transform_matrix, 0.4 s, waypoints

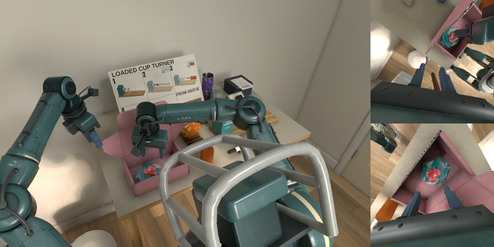R 486 5 115, 16 -6 -99, 56 83 4, 57. L 527 177 219, 0 -19 -98, -91 -41 8, 35. Base. Camera -99 174 756, 68 -35 -64, -46 -89 0
right matrix: -0.813 0.561 0.159 0.486 0.558 0.827 -0.065 0.005 -0.168 0.036 -0.985 0.115; gripper: 0.057
left matrix: 0.417 -0.909 -0.004 0.527 -0.893 -0.408 -0.190 0.177 0.171 0.083 -0.982 0.219; gripper: 0.035
base: 0.000 0.000 0.000

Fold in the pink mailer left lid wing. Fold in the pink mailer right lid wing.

right matrix: -0.546 0.828 0.126 0.482 0.837 0.543 0.066 -0.081 -0.014 0.142 -0.990 0.182
left matrix: 0.045 -0.999 -0.004 0.553 -0.966 -0.043 -0.254 0.152 0.253 0.015 -0.967 0.235
